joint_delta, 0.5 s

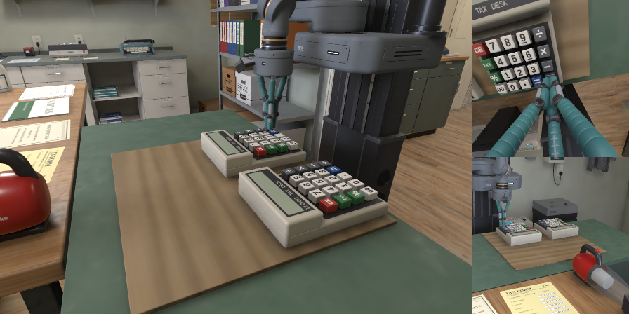R joints 86 -127 42 137 19 0 172, 264 12 64, 0 0 -100, 50 -87 0, 2. Torso joints 885. Camera 663 676 328, -37 -83 -43, -91 41 0

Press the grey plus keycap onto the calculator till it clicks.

R375588404583522513509540 T499
